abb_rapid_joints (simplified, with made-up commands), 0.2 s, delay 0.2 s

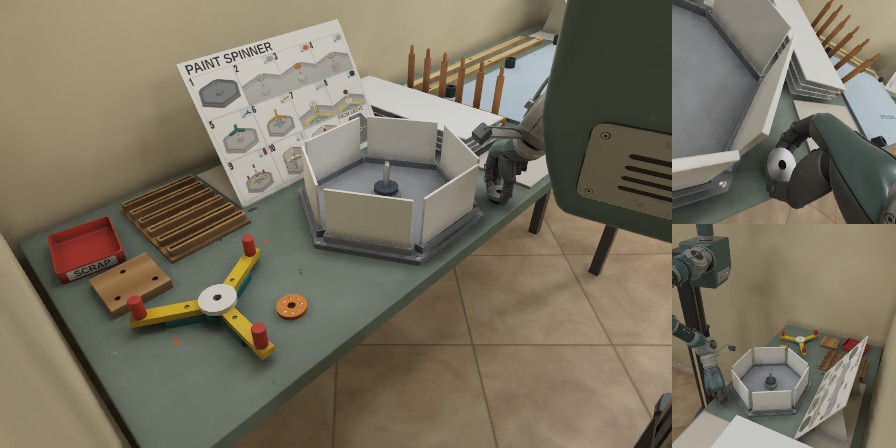R joints 52 90 -118 122 -1 -59 136, 259 -428 14, 0 1 -100, 62 -78 -1, 39, tips 15 19 124, 23 72 125, 7 73 125, -10 43 56, -22 41 51. Torso joints 858. Base. Camera 58 377 529, 48 -64 -60, -82 -57 -5
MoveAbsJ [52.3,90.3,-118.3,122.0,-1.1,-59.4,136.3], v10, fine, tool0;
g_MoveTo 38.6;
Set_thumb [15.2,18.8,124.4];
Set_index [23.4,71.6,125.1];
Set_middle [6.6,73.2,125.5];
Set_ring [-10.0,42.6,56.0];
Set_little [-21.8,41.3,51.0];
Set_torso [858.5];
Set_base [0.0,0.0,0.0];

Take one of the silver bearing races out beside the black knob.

MoveAbsJ [52.5,92.8,-117.3,123.6,-1.2,-58.0,133.4], v50, fine, tool0;
g_MoveTo 44.2;
Set_thumb [15.2,15.8,124.5];
Set_index [23.5,74.2,125.1];
Set_middle [6.5,75.7,125.9];
Set_ring [-10.4,42.1,56.6];
Set_little [-21.4,41.3,50.9];
